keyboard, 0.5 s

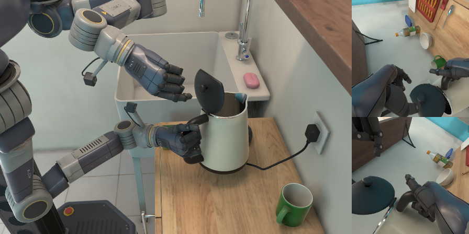R 76 565 621, 93 -18 31, 30 -12 -95, 0, tips 65 95 79, 22 36 64, 5 35 56, -11 34 52, -29 42 66. L 7 421 598, 77 51 38, -38 -10 92, 31, tips 15 -15 124, 15 -78 125, 6 -44 74, -10 -40 64, -22 -40 58. Camera 786, -1 65 76, 100 1 0

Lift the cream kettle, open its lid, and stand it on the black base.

R> d19 w89 q4 j2 L> a49 r16 w38 e10 ring 0 0 1 little 0 1 1
